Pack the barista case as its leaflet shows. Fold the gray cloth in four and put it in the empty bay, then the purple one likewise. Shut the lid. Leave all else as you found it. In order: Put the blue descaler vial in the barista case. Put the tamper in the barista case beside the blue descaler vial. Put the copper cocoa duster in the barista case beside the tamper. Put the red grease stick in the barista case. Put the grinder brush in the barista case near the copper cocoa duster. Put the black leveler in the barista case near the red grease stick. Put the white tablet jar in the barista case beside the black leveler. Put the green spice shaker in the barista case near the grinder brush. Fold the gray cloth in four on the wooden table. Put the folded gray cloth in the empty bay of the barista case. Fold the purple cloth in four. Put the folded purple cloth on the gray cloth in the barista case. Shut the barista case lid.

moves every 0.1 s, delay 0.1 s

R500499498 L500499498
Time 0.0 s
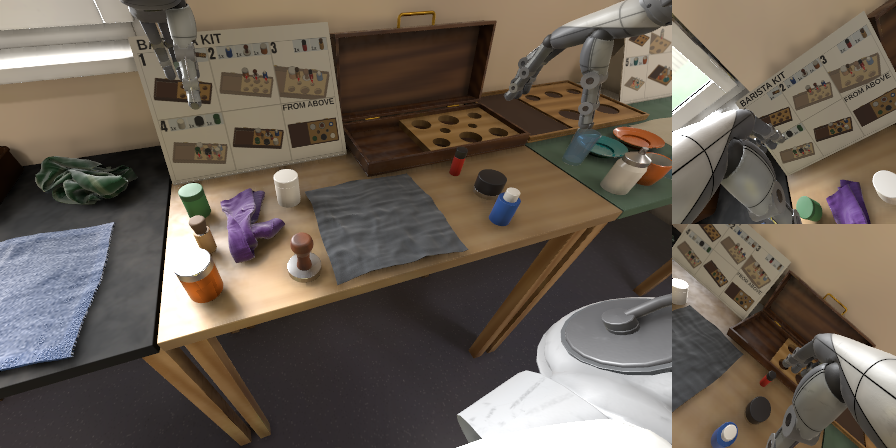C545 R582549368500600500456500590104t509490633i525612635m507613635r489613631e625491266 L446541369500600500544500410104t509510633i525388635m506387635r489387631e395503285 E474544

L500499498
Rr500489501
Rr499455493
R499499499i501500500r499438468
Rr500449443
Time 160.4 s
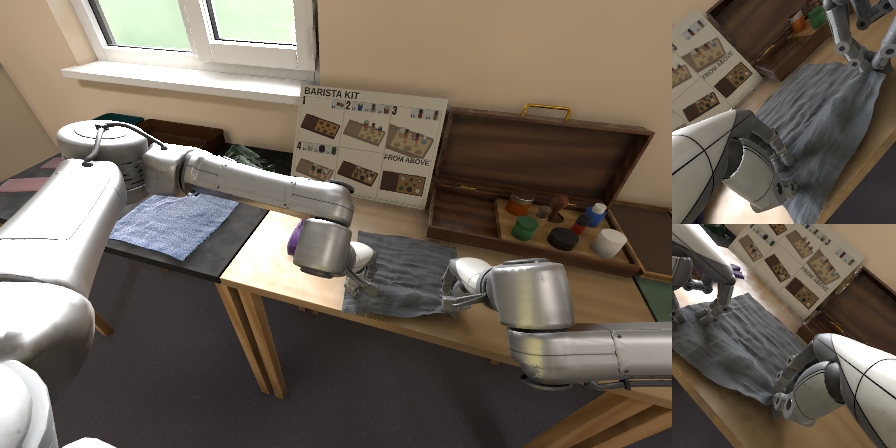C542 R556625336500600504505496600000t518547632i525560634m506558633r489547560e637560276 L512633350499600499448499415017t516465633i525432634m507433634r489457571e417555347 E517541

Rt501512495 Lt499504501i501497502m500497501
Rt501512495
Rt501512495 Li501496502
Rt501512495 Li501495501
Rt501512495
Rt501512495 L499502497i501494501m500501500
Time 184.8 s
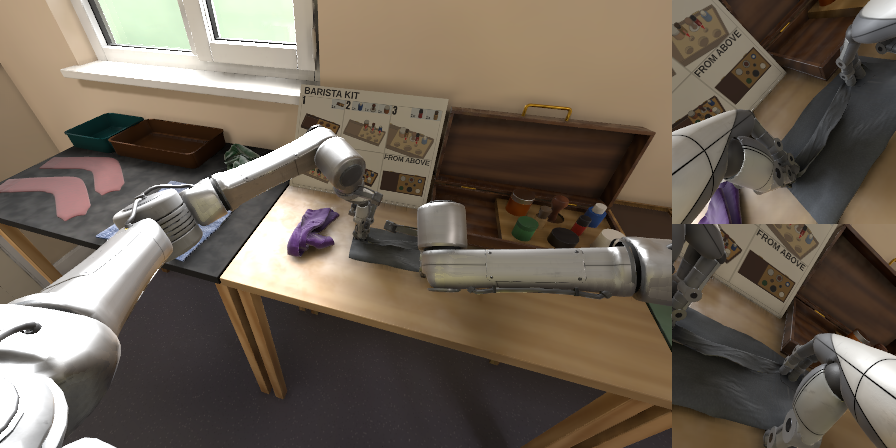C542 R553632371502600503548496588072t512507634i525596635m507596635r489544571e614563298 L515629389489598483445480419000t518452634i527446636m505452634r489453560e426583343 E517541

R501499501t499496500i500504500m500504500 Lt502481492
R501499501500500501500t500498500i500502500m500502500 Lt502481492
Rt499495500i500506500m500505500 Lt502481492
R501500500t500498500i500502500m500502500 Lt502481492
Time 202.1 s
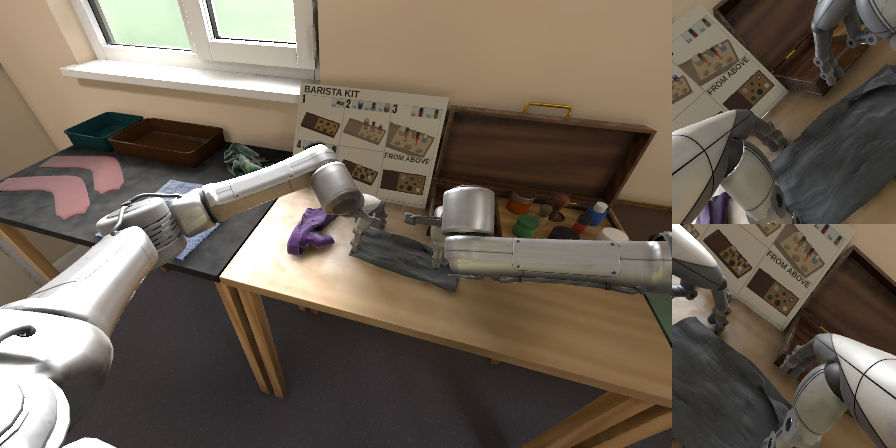C542 R558625374501600504531496595083t510500634i526600636m506599635r489543571e620559294 L520631388503600503442504418095t510504634i526393636m507393636r489457571e420585341 E517541

R499497498500501500500i500497500m500498500 Lt500499500
R499498497501502499500t501503500
R500499497t500503500i500500499m500498500
R500500497500502500500t500499500
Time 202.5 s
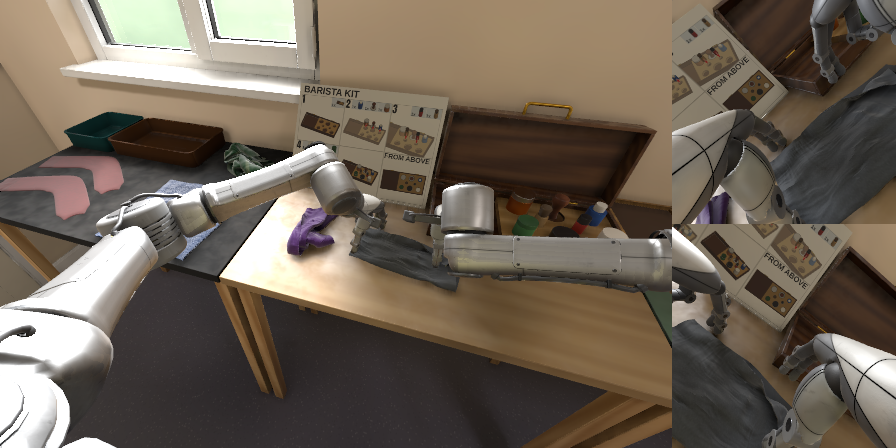C542 R557624373502600505533495594076t511504634i526596636m506597636r489543571e620558295 L520631388503600503442504418095t510504634i526393636m507393636r489457571e420585341 E517541

R500500497t500502500i500498500m500498500
R500499497500502500500
R500499497t500508500i500495500m500496499r500500498
R499499497501501500500t500501500i500498500m500499500r499500500 Lt500499500
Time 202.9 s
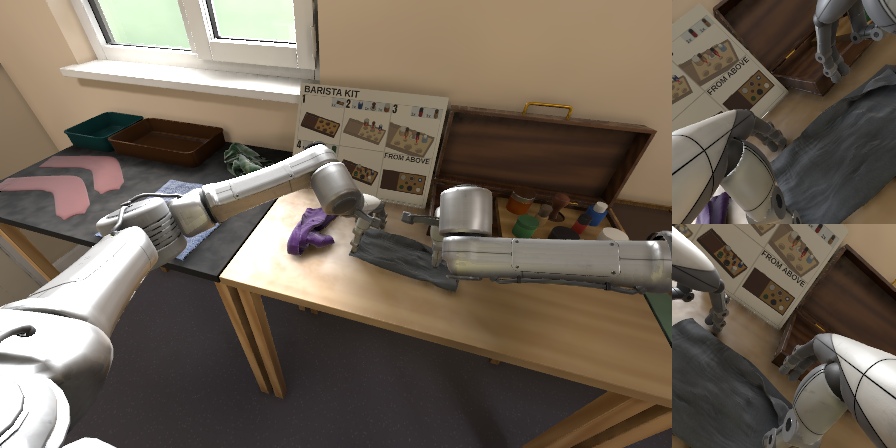C542 R557624372502600505536495593073t511506634i525595635m506595636r489543571e620559295 L520631388503600503442504418095t510504634i526393636m507393636r489457571e420585341 E517541

R499500497501502500500t500502500i500498500m500499500r500500501
R500500497t500503500i500497500m500497500r500500501
R500499497500502499500t500499500i500499500m500499500 Lt500500501
R500499497t500499500
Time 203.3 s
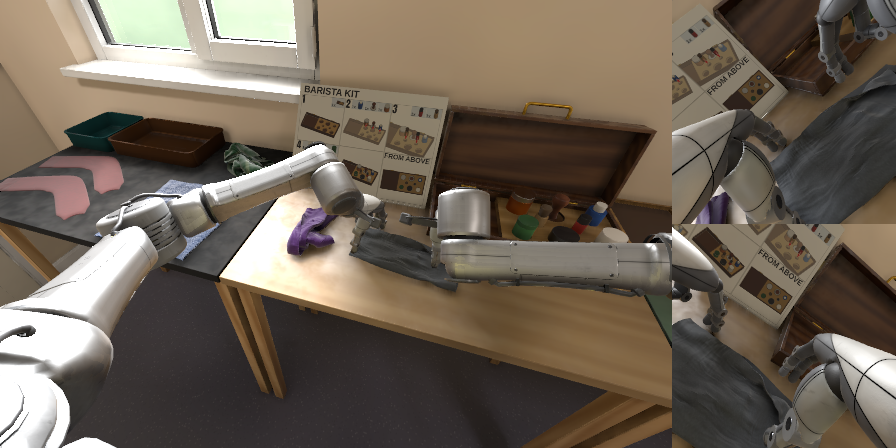C542 R557624372502600506538494592066t512510634i525592635m506592635r489543572e619559295 L520631388503600503442504418095t510505633i526393636m507393636r489457571e420585341 E517541

R499499497501502500500t500505500i500497500m500497500r500500499
R500499497t500500499i500499500m501499500r501500500
R500499497500502500500t500502500i500498500m501498500r500500501
R500500497t500503500i500497500m500497500r499500500 Lt500500499
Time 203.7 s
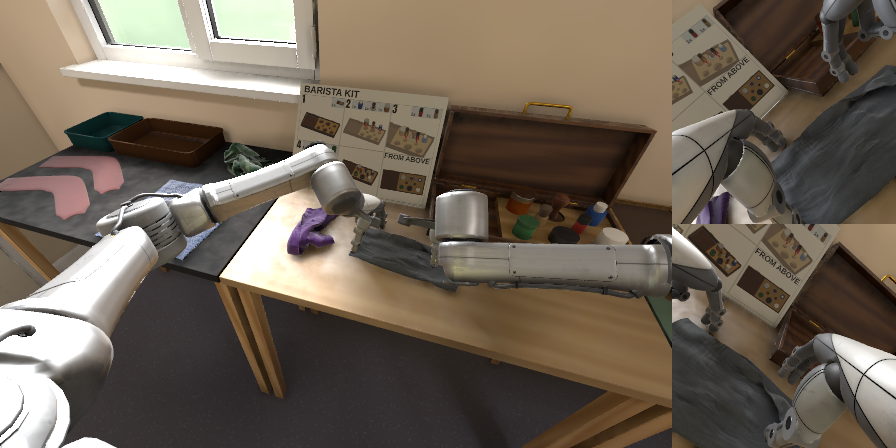C542 R557624371503600506540493591061t512512634i525589635m507590635r489543571e619560295 L520631388503600503442504418095t510504634i526393636m507393636r489457571e420585341 E517541

R499500497500502500500t500502500i500498500m500498500r499500500
R500499497501502499500t500503500r500500499 Lt500501499
R500499497t500501500m500499500r501500500
R500499497500501500500t500503500i500498500m500498500
